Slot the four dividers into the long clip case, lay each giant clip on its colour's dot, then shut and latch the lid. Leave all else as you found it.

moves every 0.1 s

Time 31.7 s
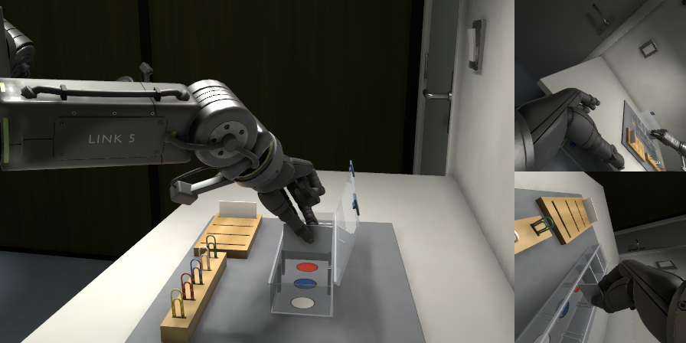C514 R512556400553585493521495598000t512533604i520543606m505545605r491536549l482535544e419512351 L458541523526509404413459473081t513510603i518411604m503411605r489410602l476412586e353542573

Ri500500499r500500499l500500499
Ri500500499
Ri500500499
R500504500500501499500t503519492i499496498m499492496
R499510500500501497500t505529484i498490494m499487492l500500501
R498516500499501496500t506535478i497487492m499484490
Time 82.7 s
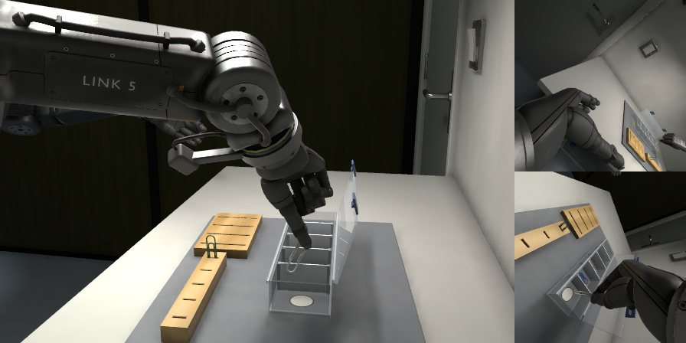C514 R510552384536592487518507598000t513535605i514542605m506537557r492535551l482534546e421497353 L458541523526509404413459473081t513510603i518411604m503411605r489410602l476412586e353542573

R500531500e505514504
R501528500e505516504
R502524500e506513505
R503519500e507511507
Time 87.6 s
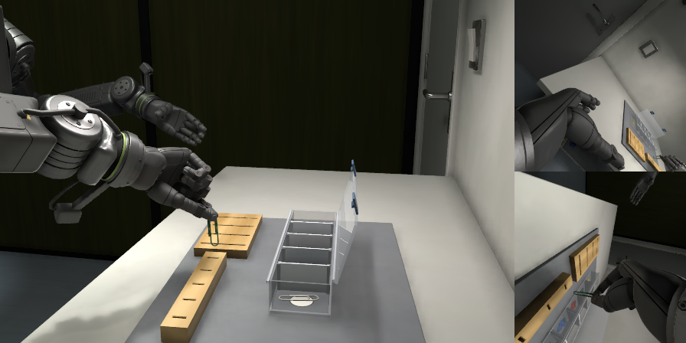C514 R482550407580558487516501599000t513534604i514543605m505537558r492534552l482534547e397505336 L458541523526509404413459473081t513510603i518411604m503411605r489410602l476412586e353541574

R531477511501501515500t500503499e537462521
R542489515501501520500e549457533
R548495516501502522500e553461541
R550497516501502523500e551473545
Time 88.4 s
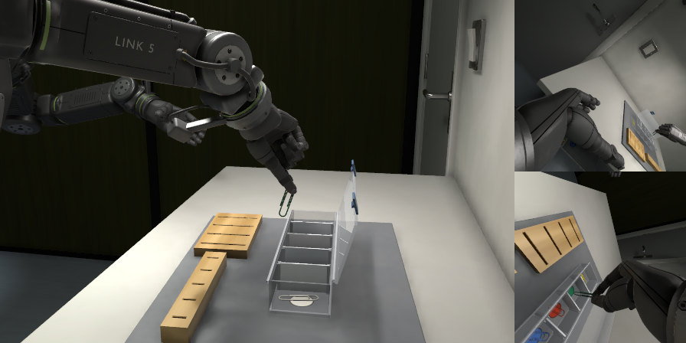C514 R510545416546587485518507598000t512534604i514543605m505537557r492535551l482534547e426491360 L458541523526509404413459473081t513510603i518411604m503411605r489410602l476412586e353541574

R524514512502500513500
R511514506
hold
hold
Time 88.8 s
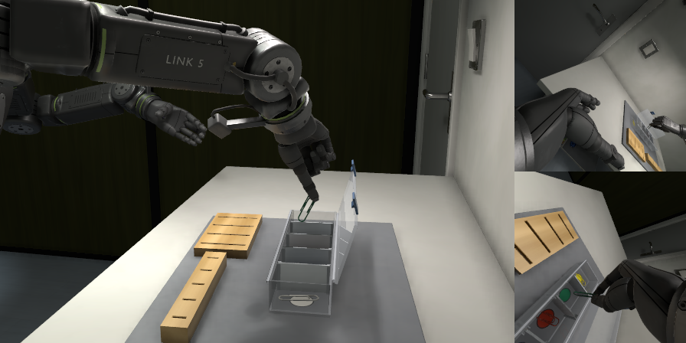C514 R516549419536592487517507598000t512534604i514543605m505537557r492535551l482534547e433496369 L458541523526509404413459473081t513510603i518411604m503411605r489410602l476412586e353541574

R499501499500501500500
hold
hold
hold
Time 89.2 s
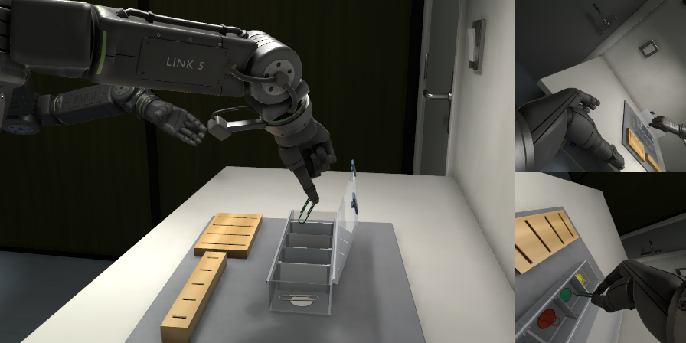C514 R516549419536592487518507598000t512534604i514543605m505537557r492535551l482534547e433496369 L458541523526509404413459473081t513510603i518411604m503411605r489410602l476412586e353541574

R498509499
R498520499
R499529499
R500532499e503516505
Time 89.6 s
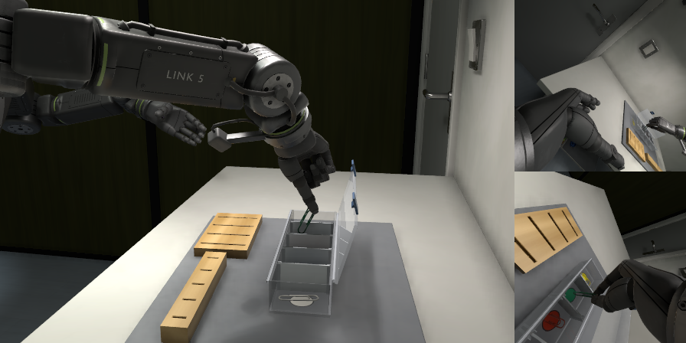C514 R516554419536592487518507598000t512534604i514543605m505537557r492535551l482534547e433499369 L458541523526509404413459473081t513510603i518411604m503411605r489410602l476412586e353541574

R501528499
R502523499
R502519499
R502516498
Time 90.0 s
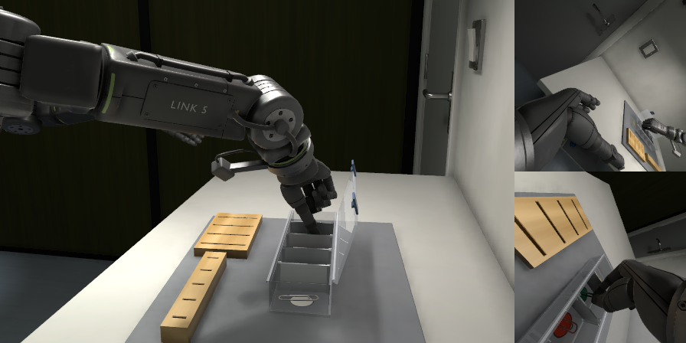C514 R517563419536592487518507598000t512535604i514543605m505537557r492535551l482534547e434503371 L458541523526509404413459473081t513510603i518411604m503411605r489410602l476412586e353542574

R502510499
hold
hold
hold
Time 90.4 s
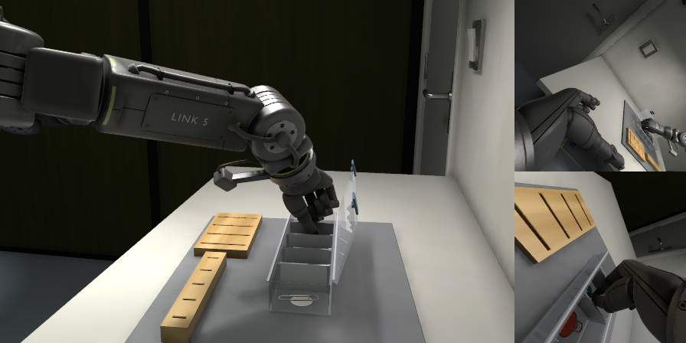C514 R518565418536592487518507598000t512534604i514541604m505537557r492535551l482534547e434505372 L458541523526509404413459473081t513510603i518411604m503411605r489410602l476412586e353541574

Rt502503499i500501500
R499499501t501501500i500501500
R499498501t500499500
R499497501i500502500
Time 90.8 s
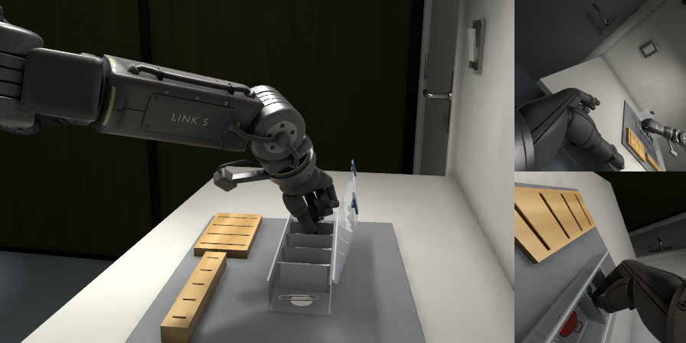C514 R518565418536592487518507598000t512533604i514541604m505537557r492535551l482534547e434505372 L458541523526509404413459473081t513510603i518411604m503411605r489410602l476412586e353542574

R499494501t500498500i500503500
R499490500t500498500i499504501
R499482500t500494500i499509501m500500501r500500501
R499475499500501500500i498510501m500500502r500500502l500500501
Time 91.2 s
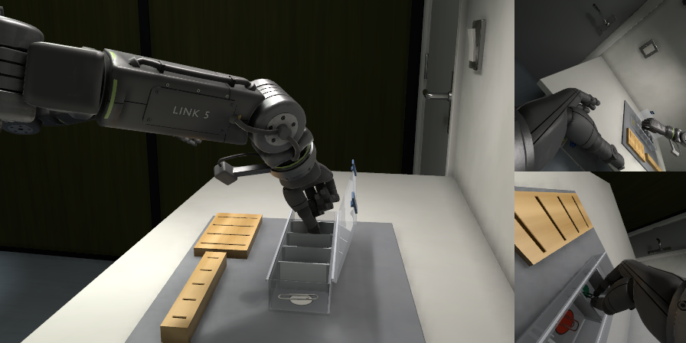C514 R518563419536592487518507598000t512530604i514545604m505537558r492535551l482534547e434504371 L458541523526509404413459473081t513510603i518411604m503411605r489410602l476412586e353542574

R499469499502505500500i499507501m500499503r500499503l500499502e499481497
R499467499504509499500m500499503l501499502
R499473498506515499500t501499500m500500502l501499502
R498480498508519498500m500500502r500500502
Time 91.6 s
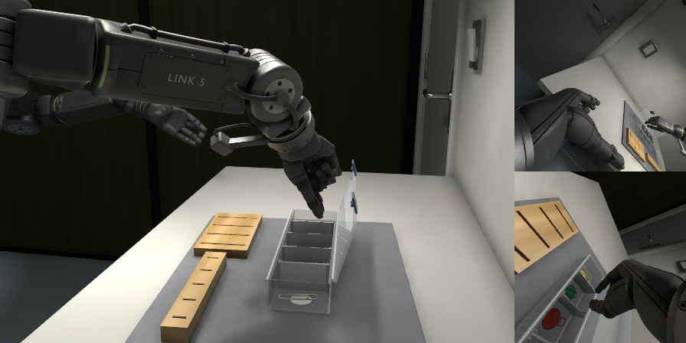C514 R518553419535593487526504596005t512526604i513552605m505536561r492534554l482533549e433497369 L458541523526509404413459473081t513510603i518411604m503411605r489410602l476412586e353542574

R499486498509521498500l500500501
R499489498509522498500m500500501
R499491498509522498500
R498492498509523498500e495473500
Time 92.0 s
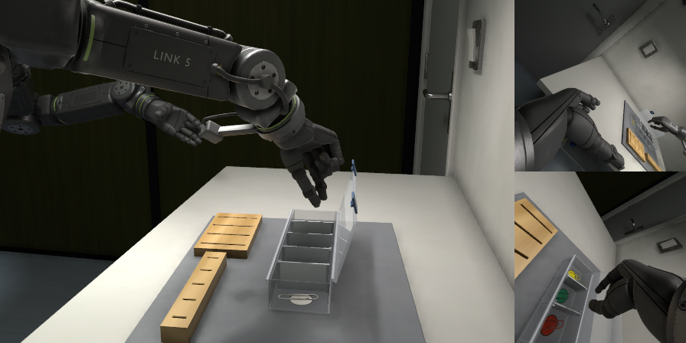C514 R518549418534593487548494587005t513526604i513552605m505536562r492534556l482533550e431491366 L458541523526509404413459473081t513510603i518411604m503411605r489410602l476412586e353542574

R498493498510523497500e496474502
R498493498510523498500e497478503
R498494498510522498500e497488500
R498494499510522498500e497498496
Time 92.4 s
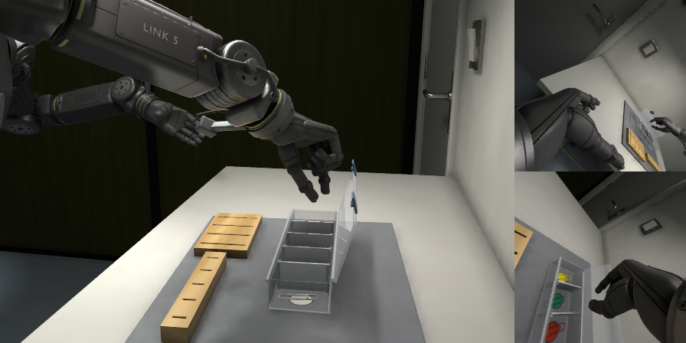C514 R518547417533594488569485571006t513526604i513552605m505536563r492534556l482533550e429484367 L458541523526509404413459473081t513510603i518411604m503411605r489410602l476412586e353541574

R499495499510522498500
R499495499510523497500
R499495498510523497500
R500494498510523497500
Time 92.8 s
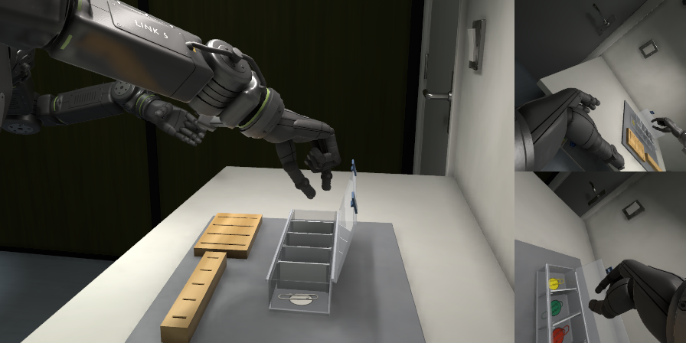C514 R517546417533594490583476550006t513526604i513552605m505536563r492534556l482533550e429486364 L458541523526509404413459473081t513510603i518411604m503411605r489410602l476412586e353541574

R500494497510523497500
R500494497510523497500
R499495498509523497500
R499496498509523497500e504505505
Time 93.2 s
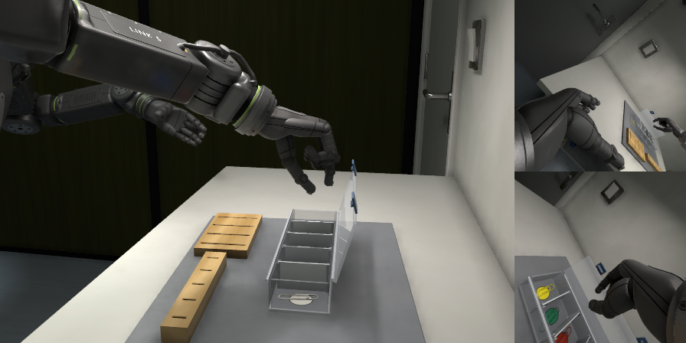C514 R518544417533594492592470524006t513526604i513552605m505536563r492534556l482533550e429490363 L458541523526509404413459473081t513510603i518411604m503411605r489410602l476412586e353541574

R498496499509523498500e505504507
R499496498509523498500e506505508
R499496498509522498500e506506508
R499497498508520498500e506504509
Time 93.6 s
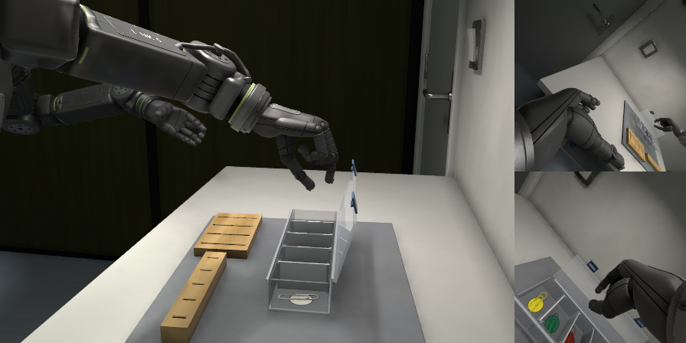C514 R518543416533594493594467497006t513526604i513552605m505536563r492534556l482533550e430492366 L458541523526509404413459473081t513510603i518411604m503411605r489410602l476412586e353541574

R499497499506514498500
hold
hold
hold
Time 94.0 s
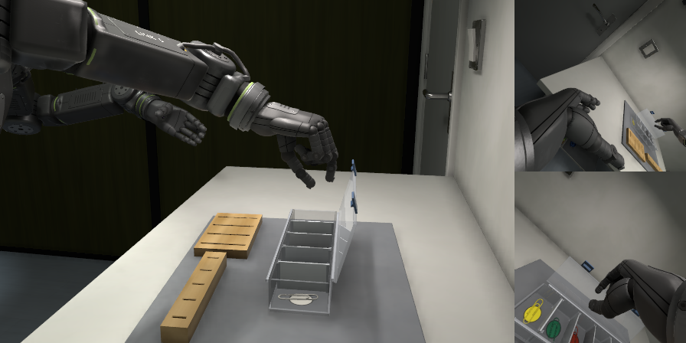C514 R518543416534594494592465484006t513526604i513552605m505536563r492534556l482533550e431492367 L458541523526509404413459473081t513510603i518411604m503411605r489410602l476412586e353542574

R498500499500501500500
hold
hold
R499499499
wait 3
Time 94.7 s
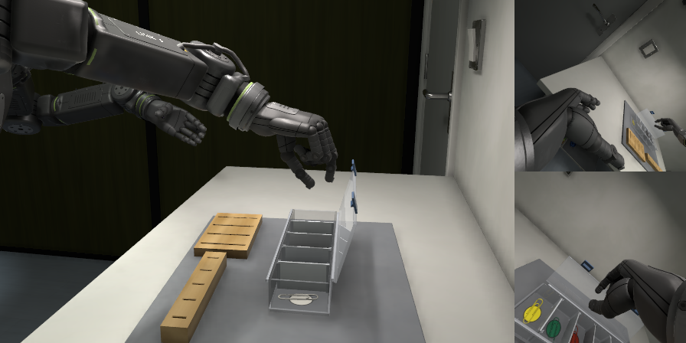C514 R518543416534594493592466483006t513526604i513552605m505536563r492534556l482533550e431492367 L458541523526509404413459473081t513510603i518411604m503411605r489410602l476412586e353542574

R499499498
hold
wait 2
Ri500501500
Rt500493502i499510501m500501504
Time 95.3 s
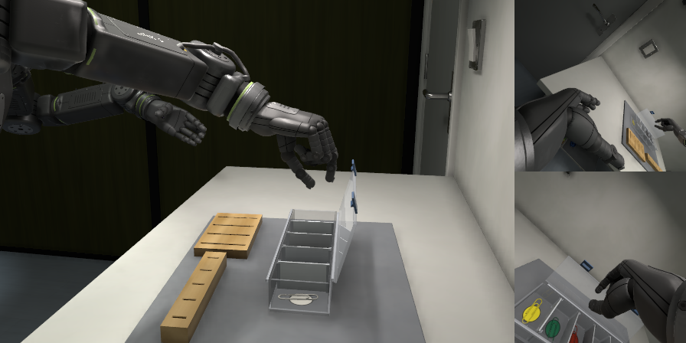C514 R518543416534594493592466483006t513526604i513553606m505536563r492534556l482533550e431492367 L458541523526509404413459473081t513510603i518411604m503411605r489410602l476412586e353542574

Rt500475501i499527499m499511520r499501513l500499504
Rt500457494i501545491m497539534r497519534l499506525
Rt499454486i503542487m498565524r496557537l495534537
Rt500467484i503529486m499562505r497569519l490566519
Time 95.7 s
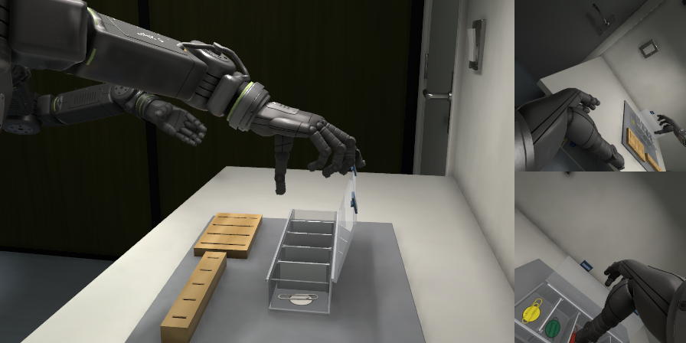C514 R518543416534594493592466483081t512485601i514596599m503573598r489554592l481540577e431492367 L458541523526509404413459473081t513510603i518411604m503411605r489410602l476412586e353542574

Rt499484489i504514491r501551499l492565494
Rt501495495i503506495l496538483
Rt501498497r501512494l502510491
R499501500t501502502i501497503m500498503r500501501l503498502
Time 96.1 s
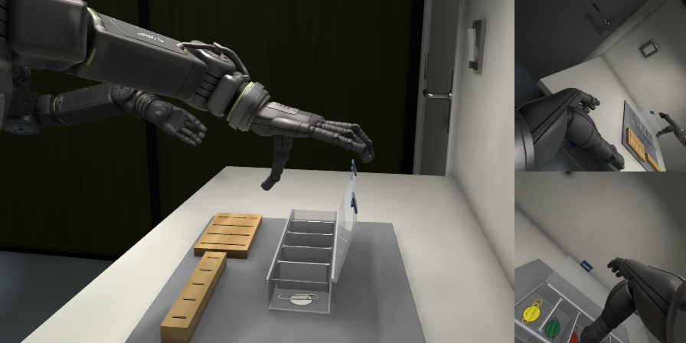C514 R518543416534594493592466483081t513469590i518609590m503610591r490608590l474603573e431492367 L458541523526509404413459473081t513510603i518411604m503411605r489410602l476412586e353542574

R500509500t500504504i500496504m500496504r500497503
R500519500i500495504m500495504r500495504
R499527500t500504503i500495504m500495504
R496529500
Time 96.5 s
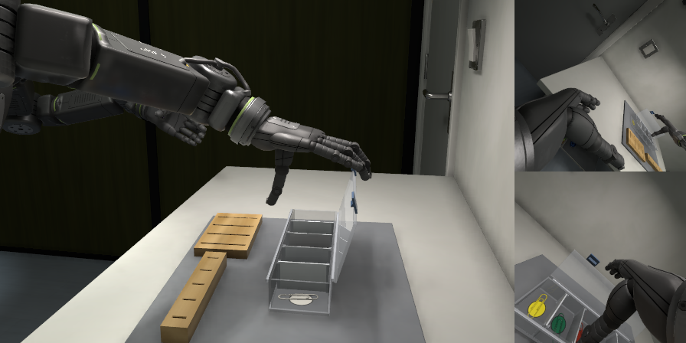C514 R518549416534594493592466483081t513474594i518603595m503604596r490604594l476600576e432495368 L458541523526509404413459473081t513510603i518411604m503411605r489410602l476412586e353542574

R491523501501500501500t500503501i500498501
R486513502501500502500t500501500i500498501m500498500
R482504502501500504500t500505503i500494503m500497501r500493504l501494505e498495497
R479500503501500506500t500510505i500489506m500496501r500498501e497492496
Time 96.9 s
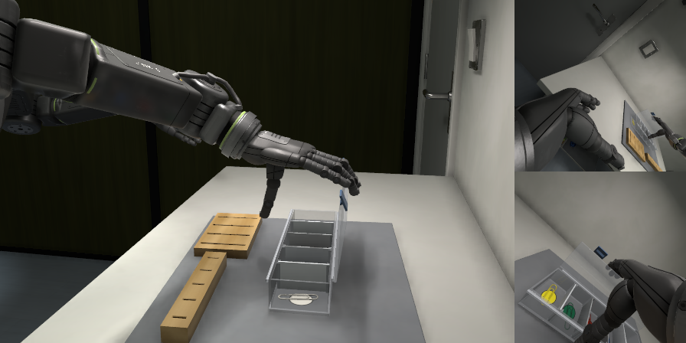C514 R514552417532594494593467483081t513478597i518605594m503601598r490603595l476597579e432498367 L458541523526509404413459473081t513510603i518411604m503411605r489410602l476412586e353541574

R479500503501500508500t500512506i500487507m500496502r500497501
R479501503501500509500t500504502i500491505m500499501r500498501
R479503502502500510500t500492496i500499500m500504499r500502499l499505496
R478502503502500510500i500505497r500502499
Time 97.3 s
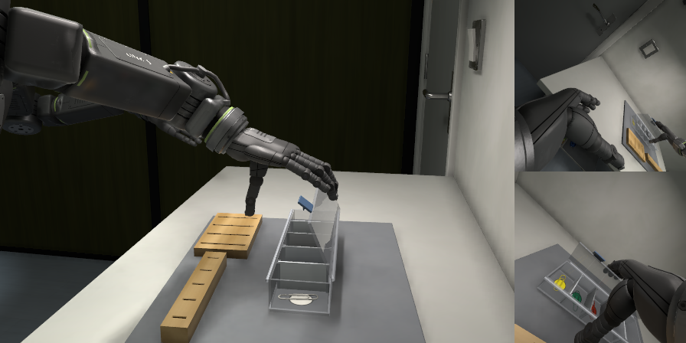C514 R507553418524597495595476482081t513481598i518599597m503601598r490602595l476598578e431495365 L458541523526509404413459473081t513510603i518411604m503411605r489410602l476412586e353542574

R476504503502500511500i500506497
R476507503502500511500l500501499
R479511503502500512500
R483515502502500512500i500499501
